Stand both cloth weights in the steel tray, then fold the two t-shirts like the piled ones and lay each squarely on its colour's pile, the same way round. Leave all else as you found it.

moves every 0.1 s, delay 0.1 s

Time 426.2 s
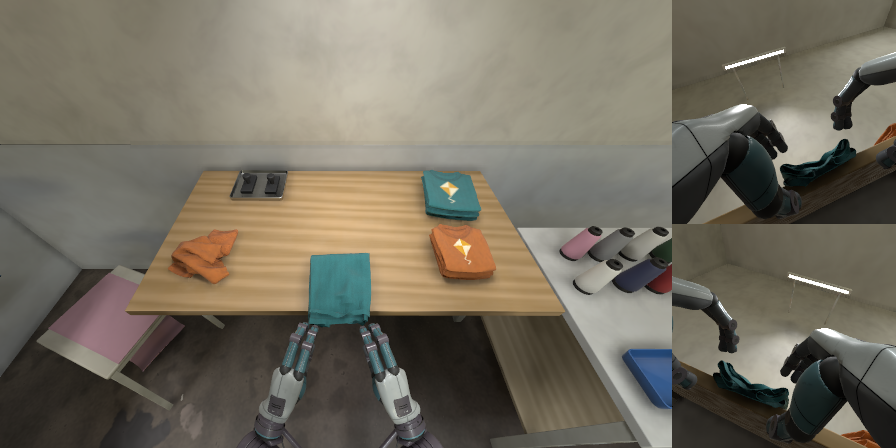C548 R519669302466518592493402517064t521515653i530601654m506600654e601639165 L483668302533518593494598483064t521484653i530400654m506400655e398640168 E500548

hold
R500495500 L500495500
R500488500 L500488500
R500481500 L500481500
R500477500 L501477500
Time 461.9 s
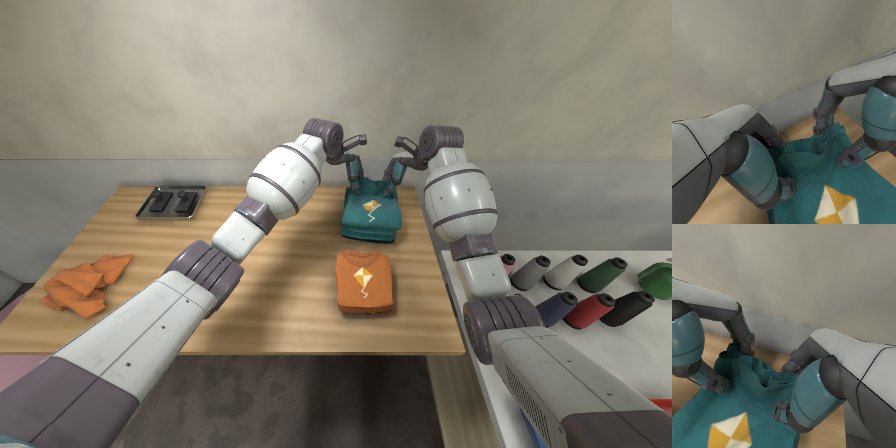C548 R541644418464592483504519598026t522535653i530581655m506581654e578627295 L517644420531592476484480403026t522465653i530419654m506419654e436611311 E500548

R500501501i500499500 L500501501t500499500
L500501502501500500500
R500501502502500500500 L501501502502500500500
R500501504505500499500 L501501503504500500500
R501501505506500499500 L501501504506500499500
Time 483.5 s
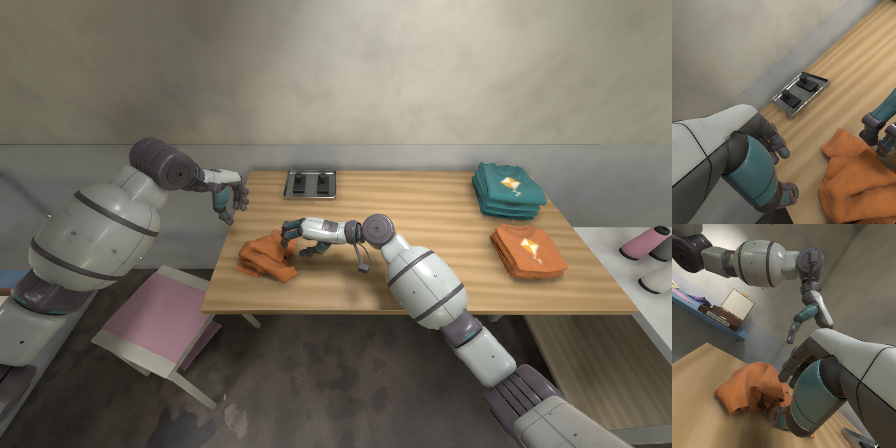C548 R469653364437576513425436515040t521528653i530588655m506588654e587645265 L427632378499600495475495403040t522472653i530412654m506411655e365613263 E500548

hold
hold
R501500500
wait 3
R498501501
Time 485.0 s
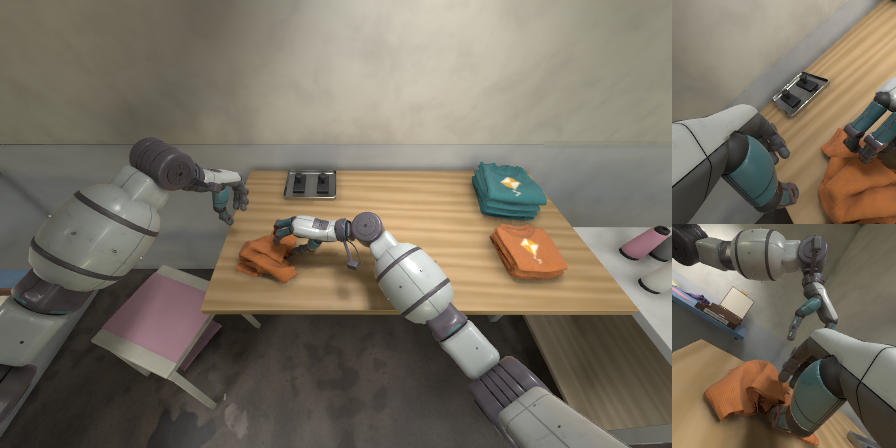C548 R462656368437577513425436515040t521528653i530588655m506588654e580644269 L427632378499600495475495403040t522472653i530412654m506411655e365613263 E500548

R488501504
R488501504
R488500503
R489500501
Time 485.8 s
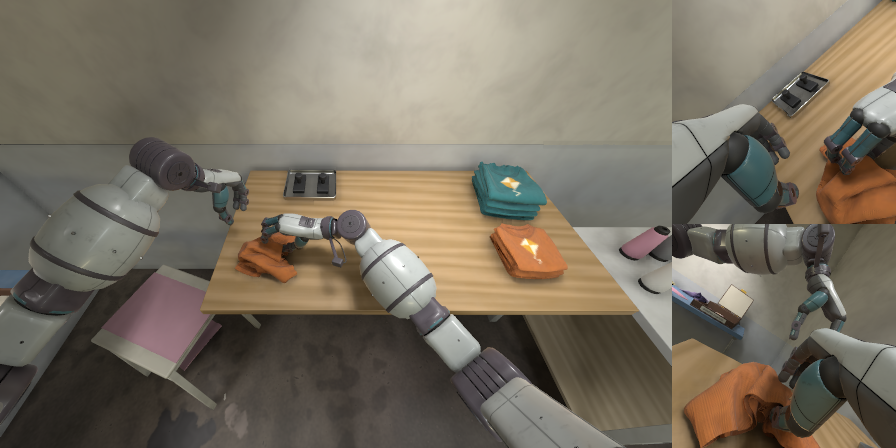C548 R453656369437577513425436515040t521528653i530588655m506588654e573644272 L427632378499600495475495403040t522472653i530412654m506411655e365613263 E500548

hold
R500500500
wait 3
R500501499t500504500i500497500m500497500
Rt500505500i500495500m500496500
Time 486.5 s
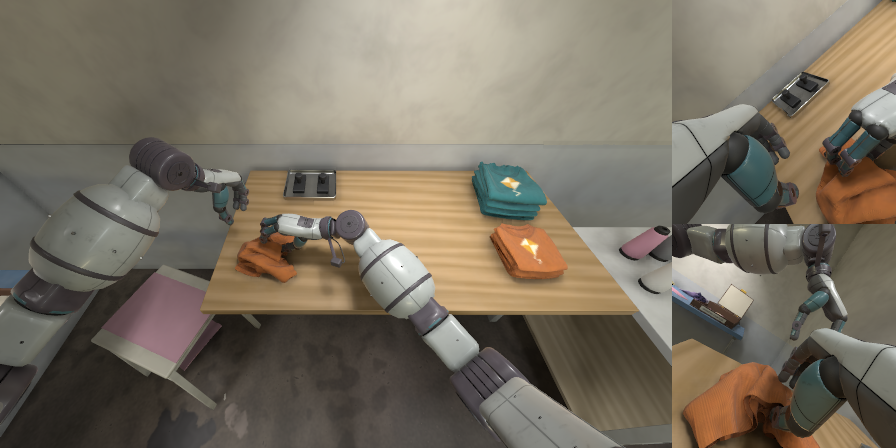C548 R453656369437577513425436515039t521528653i530588655m506588654e573644272 L427632378499600495475495403040t522472653i530412654m506411655e365613263 E500548

R500502499t500505500m500496500
R500502498t500504500i500495500m500496500
Rt500503500i500495500m500496500
R500501499t500503500i500495500m500496500
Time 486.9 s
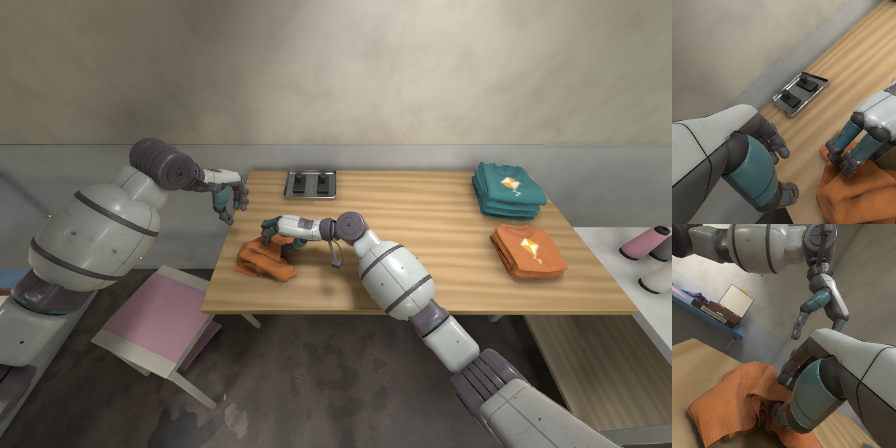C548 R453657369437577513425436515028t522533653i530582655m506583654e573645272 L427632378499600495475495403040t522472653i530412654m506411655e365613263 E500548

R501501499t500503500i500495500m500496500
R501502498t500504500i500495500m500496500
R501501499t500504500i500495500m500496500
R501500499t500504500i500495500m500496500
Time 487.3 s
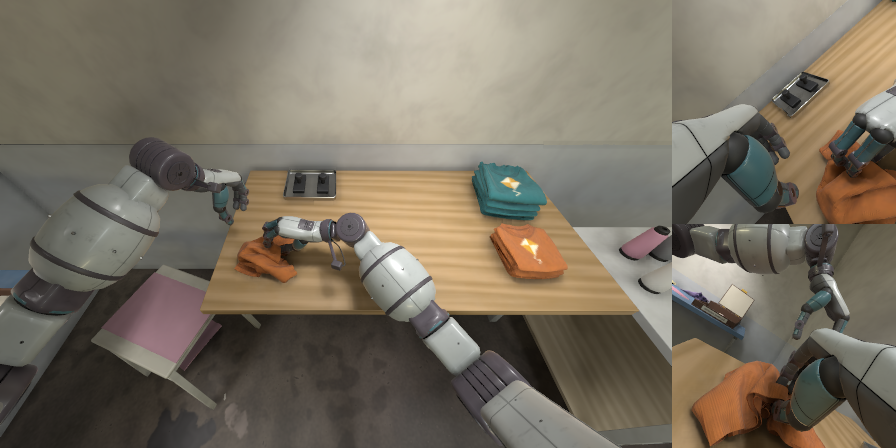C548 R453658368437577513425436515019t522537653i530576655m506578654e573645271 L427632378499600495475495403040t522472653i530412654m506411655e365613263 E500548

R502500499t500504500i500494500m500496500
R502501499t500504500i500494500m500496500
R502501499t500504500i500494500m500496500
R502500499t500504500i500493499m500495500
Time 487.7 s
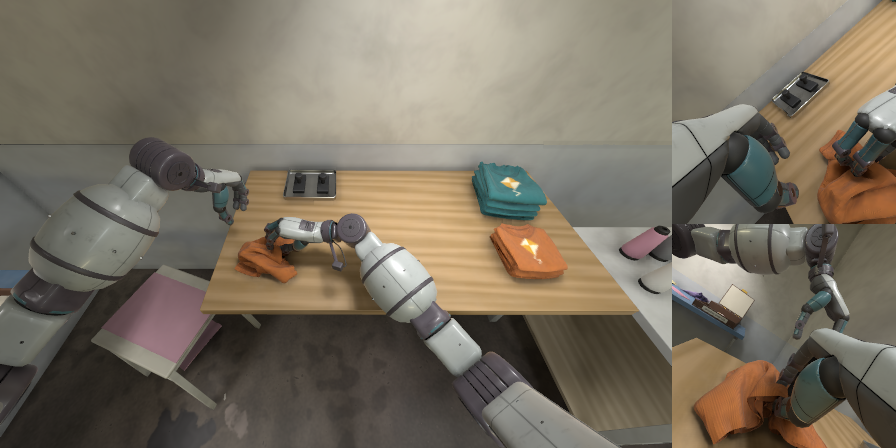C548 R454658368437577513425436515010t522541653i530570655m506573654e574645271 L427632378499600495475495403040t522472653i530412654m506411655e365613263 E500548

R502500499t500505500i500493499m500495500
R502501499t500505500i500493499m500495500
Rt500507500m500495500
Rt500503499i500497499m500495500
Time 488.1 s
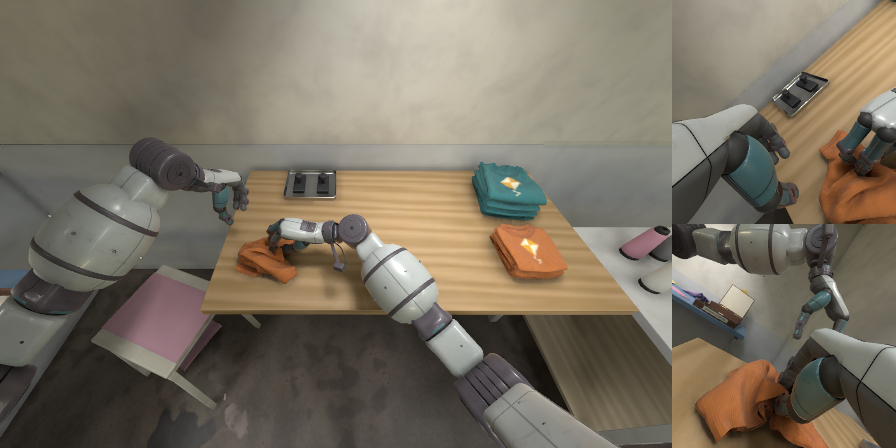C548 R454658367437577513425436515003t521543654i530566656m506566654e575645270 L427632378499600495475495403040t522472653i530412654m506411655e365613263 E500548

Rm500495500
Rt500506499i500495499m500500499
Rt501517495i499488496m500498498
Rt503527491i499482493m500496497
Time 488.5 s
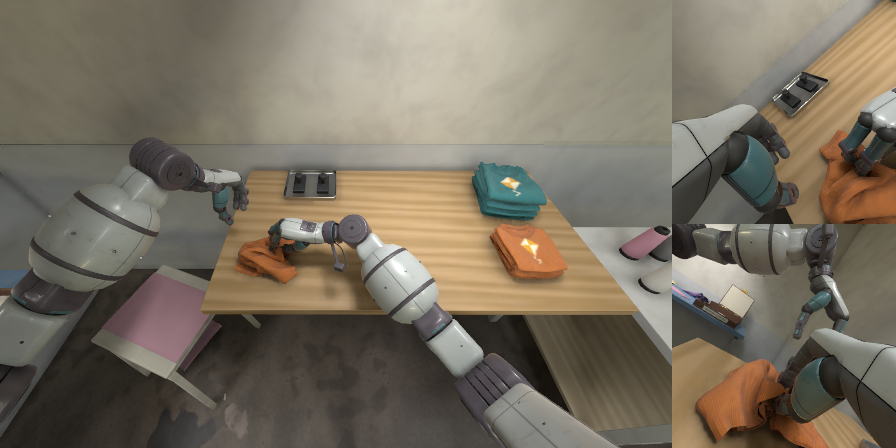C548 R454658367437577513425436515001t521544654i530566656m506563654e575645270 L427632378499600495475495403040t522472653i530412654m506411655e365613263 E500548

Rt504533487i498477490m501493496
hold
hold
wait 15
R499494499500501499500
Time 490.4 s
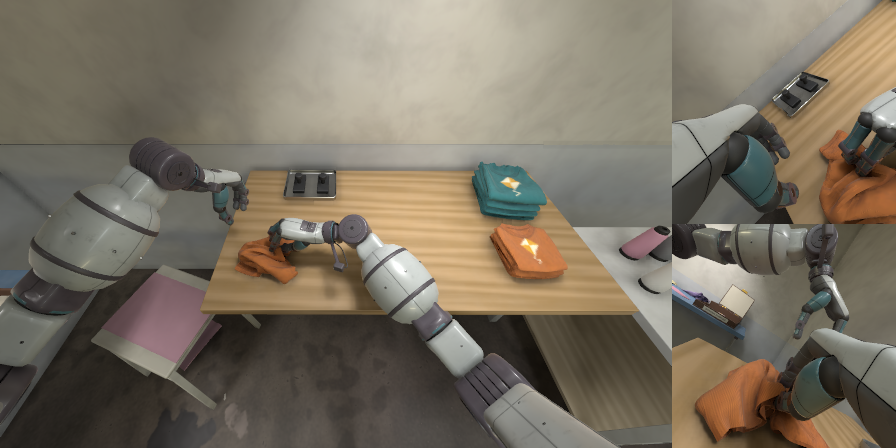C548 R454658367437577513425436515000t521547654i531566656m507562653e575645270 L427632378499600495475495403040t522472653i530412654m506411655e365613263 E500548

R498487499
R497481498500502499500
R496478496499503498500
R494476493499504497500
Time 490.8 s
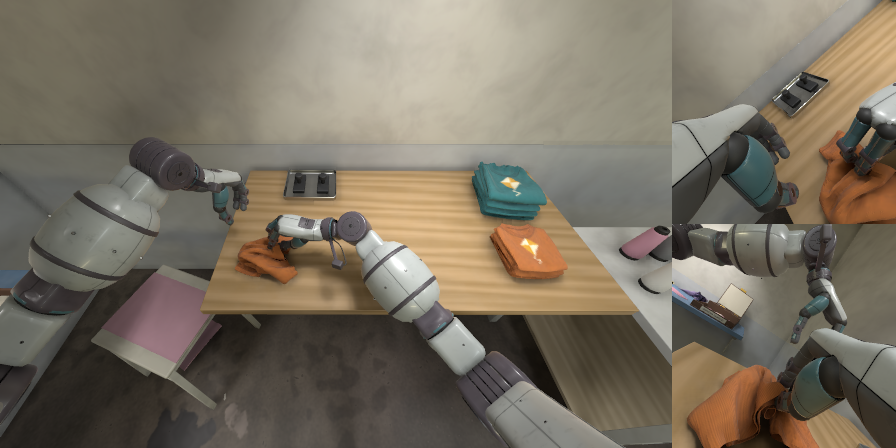C548 R453652367439578514424437517000t521547654i531566656m507562653e577644271 L427632378499600495475495403040t522472653i530412654m506411655e365613263 E500548

R493476491499504497500
R493478488499505496500
R493479487499506496500
R493481484499507496500
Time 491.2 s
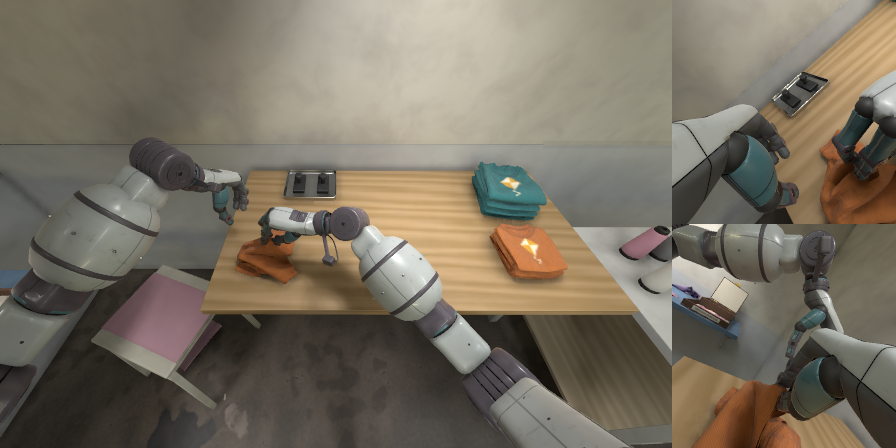C548 R451643363443581517423441523000t521547654i531566656m507562653e578644272 L427632378499600495475495403040t522472653i530412654m506411655e365613263 E500548

R493483482499507496500
R493484480499508496500
R494485480498510497500
R496489480498510497500e493508487
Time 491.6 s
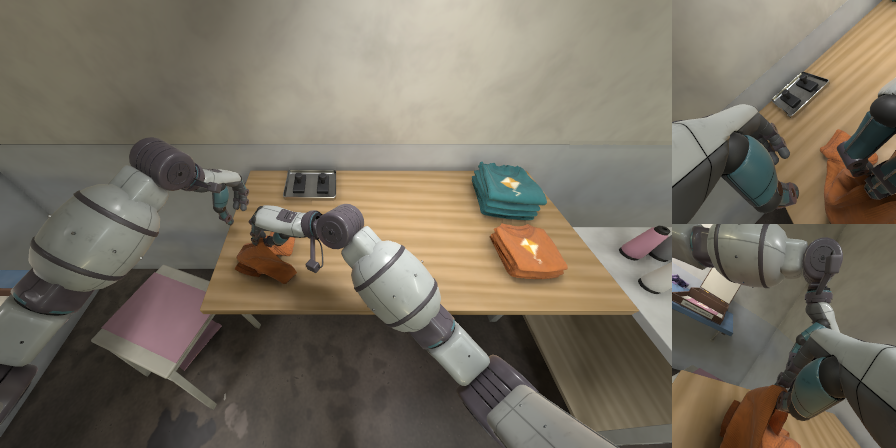C548 R448635355451585522423447534000t520547654i531566656m507562653e573648266 L427632378499600495475495403040t522472653i530412654m506411655e365613263 E500548

R497491482499509498500e501503494
R498494486500507498500e499503494
R498497490500504499500
R498498494500502499500
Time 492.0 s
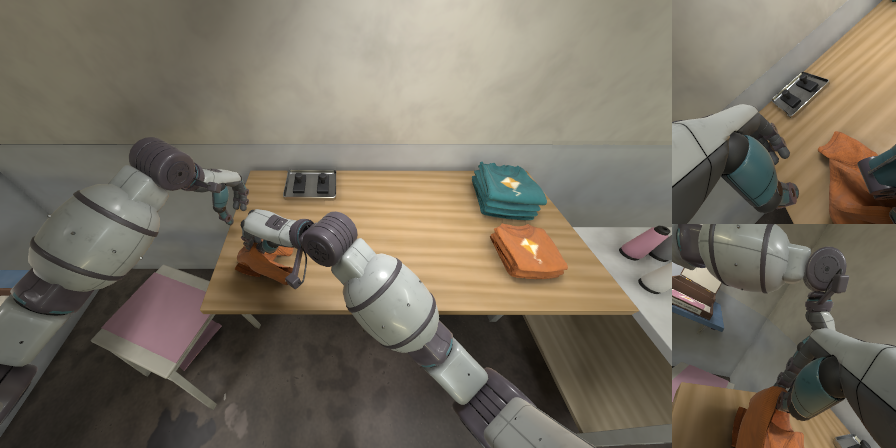C548 R448631348457586526426449544000t520547654i531565656m507563653e572649263 L426632378499600495475495403040t522472653i530412654m506411655e365613263 E500548

hold
hold
R501500501
hold
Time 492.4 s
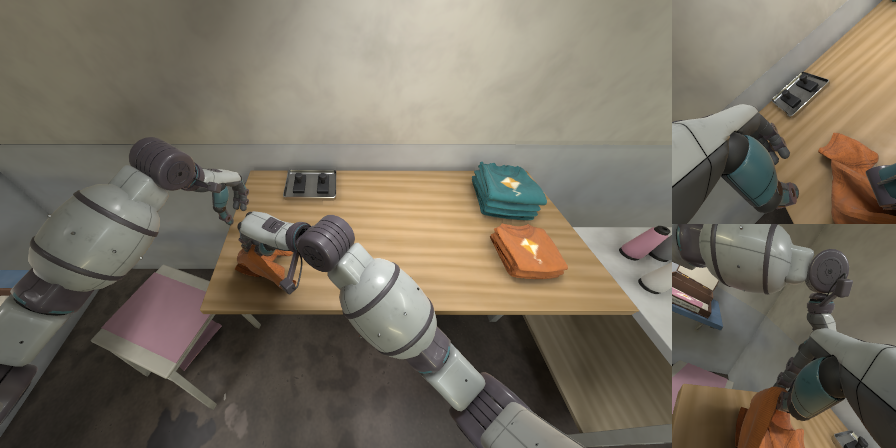C548 R447631347458587527426450545000t520547654i531565656m507563653e572650262 L427632378499600495475495403040t522472653i530412654m506411655e365613263 E500548

hold
hold
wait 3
L500500501500504500500t500499500i500501500m500502500
L500500502500508500500t500498500m500501500
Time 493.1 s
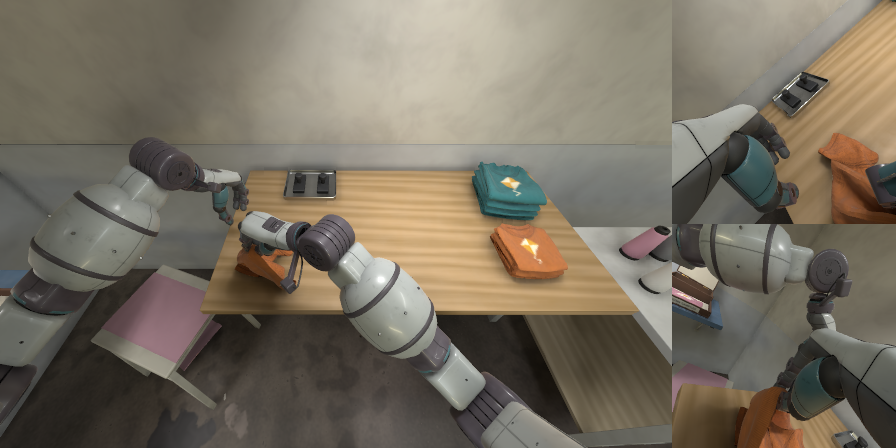C548 R447631347458587527426450545000t520547654i531565656m507563653e572649262 L427632378499600495474495404040t522472653i530412654m506411655e365613263 E500548

L500500503501512499500t500493499i500504499m500502499
L500500502501516499500t500499500i500499500m500501500
L500500502501517499500t500496499i500502500m500502500
L500500503501517499500t499502501i500499501m500500501
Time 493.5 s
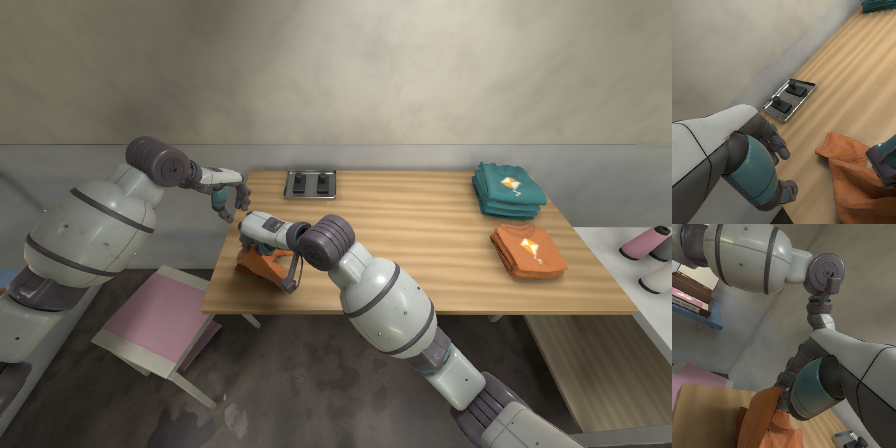C548 R447631347458587527426450545000t520547654i531565656m507563653e572649262 L427632379498600496455496411035t522469653i530414654m506413654e363611264 E500548

L501499503501517499500
L501499503501517499500
L501500503500517499500t500501500
L501501502500517500500
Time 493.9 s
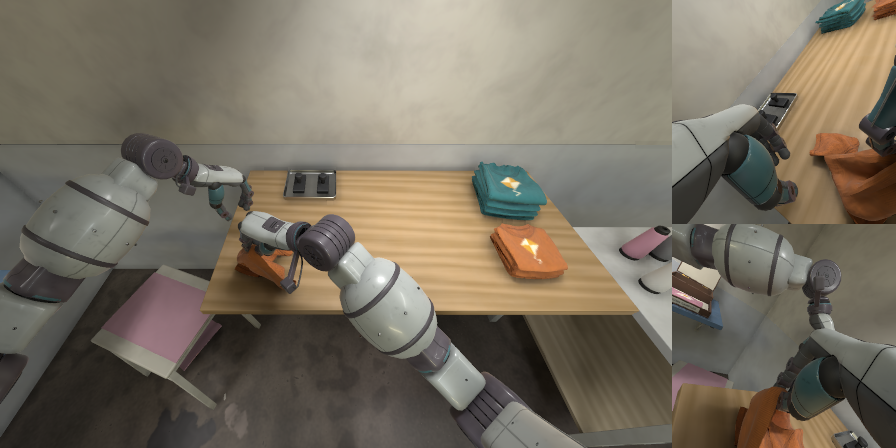C548 R447631347458587527426450545000t520547654i531565656m507563653e572649262 L427632381499600498434498425036t521470654i530414655m506414655e363609267 E500548

L501500502501516500500
L502501502501516499500
L504501502500517499500
L506504502500517499500
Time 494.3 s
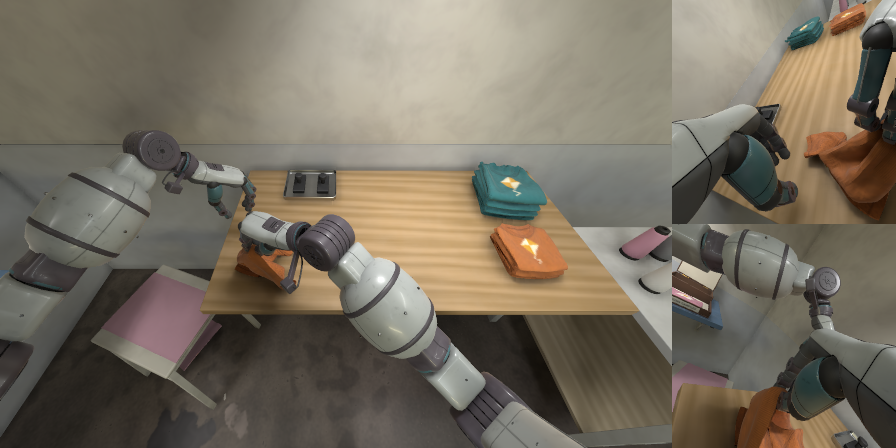C548 R447631347458587527426450545000t520547654i531565656m507563653e572649262 L428632382499600500417499444037t521470653i530414655m506414655e365607271 E500548

L509507502500517499500
L512508502500517500500
L514509502500517500500
L515510501500516500500
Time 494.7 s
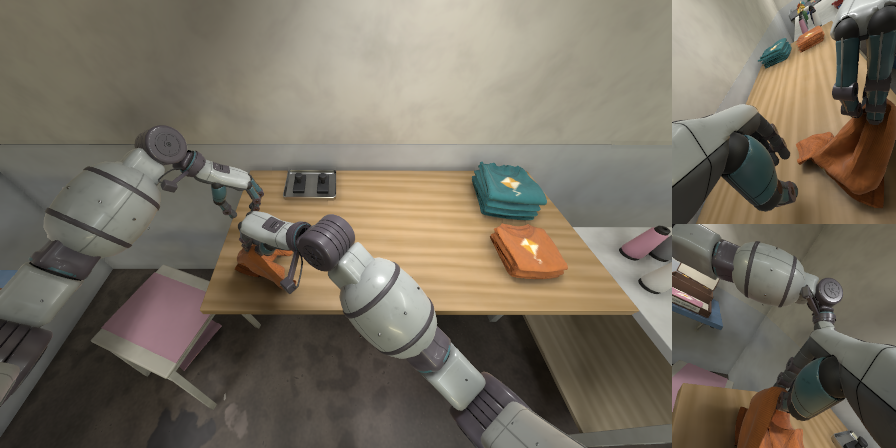C548 R447631347458587527426450545000t520547654i531565656m507563653e572649262 L431635382500600500407500465037t521470653i530414655m506414655e368608275 E500548

L516513501500516500500
L519514501500517500500
L526521500499516500500
L533527500499513500500
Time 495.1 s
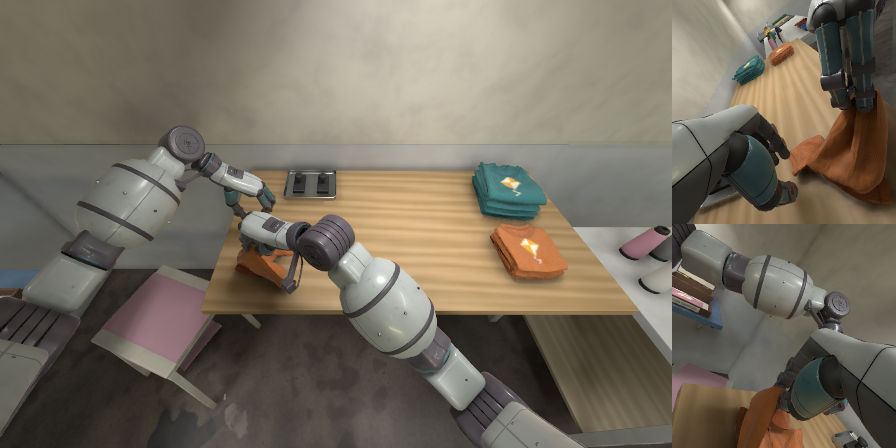C548 R447631347458587527426450545000t520547654i531565656m507563653e572649262 L438640383500600501401500489037t521470653i530414655m506414655e375609282 E500548

L531529500500511500500
L524528500500509500500
L515525499500505500500
L508521499
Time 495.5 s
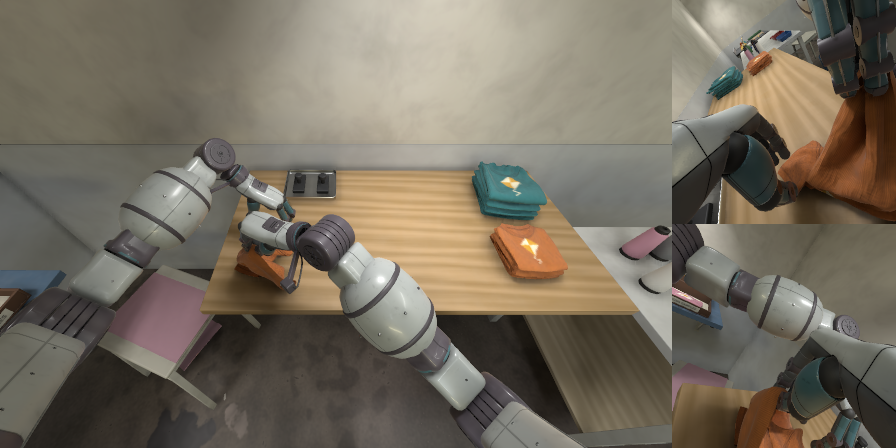C548 R447631347458587527426450545000t520547654i531565656m507563653e572649262 L452654383500600500400500508037t521470653i530414655m506414655e386614288 E500548

L502512500
hold
hold
hold
